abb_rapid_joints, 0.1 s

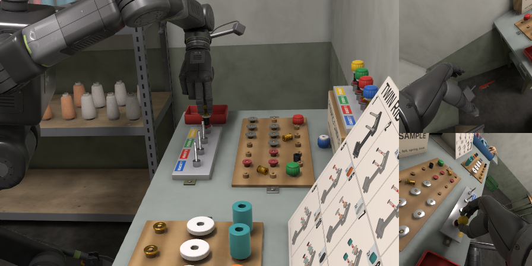R joints 124 13 -119 90 -73 107 -12, 486 -140 80, 0 -4 -100, -20 -98 4, 19, tips 16 30 124, 25 64 126, 5 65 125, -10 41 57, -21 40 52. L joints 96 61 -55 123 73 -99 55, 468 253 196, 0 0 -100, -100 0 0, 96, tips 15 12 123, 21 -106 124, 4 -106 125, -13 -107 122, -28 -104 102. Torso joints 177. Base. Camera 363 -1309 508, 8 92 -39, 99 -12 -7
T_ROB_R: MoveAbsJ [124.3,13.5,-119.0,90.1,-73.1,107.1,-12.3], vmax, fine, tool0;
T_ROB_R: g_MoveTo 19.3;
T_ROB_R: Set_thumb [15.7,30.1,124.2];
T_ROB_R: Set_index [24.6,63.9,125.8];
T_ROB_R: Set_middle [5.4,65.0,125.4];
T_ROB_R: Set_ring [-9.6,41.0,57.2];
T_ROB_R: Set_little [-21.4,40.4,51.7];
T_ROB_L: MoveAbsJ [95.9,60.6,-54.7,122.6,73.1,-98.6,54.7], vmax, fine, tool0;
T_ROB_L: g_MoveTo 96.0;
T_ROB_L: Set_thumb [15.1,12.0,123.1];
T_ROB_L: Set_index [21.1,-105.7,124.2];
T_ROB_L: Set_middle [4.0,-106.2,125.3];
T_ROB_L: Set_ring [-12.5,-106.9,121.5];
T_ROB_L: Set_little [-28.1,-104.4,102.2];
Set_torso [177.4];
Set_base [0.0,0.0,0.0];

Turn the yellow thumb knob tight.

T_ROB_R: MoveAbsJ [120.8,12.2,-119.7,76.5,-58.3,111.1,7.4], vmax, fine, tool0;
T_ROB_R: g_MoveTo 4.2;
T_ROB_R: Set_thumb [16.8,52.4,116.1];
T_ROB_R: Set_index [21.6,50.8,121.7];
T_ROB_R: Set_middle [5.4,53.0,120.4];
T_ROB_R: Set_ring [-10.5,41.7,56.7];
T_ROB_R: Set_little [-21.3,41.0,51.4];
T_ROB_L: MoveAbsJ [95.7,60.7,-54.7,122.7,73.1,-98.4,54.8], vmax, fine, tool0;
Set_base [-0.1,-0.1,0.0];
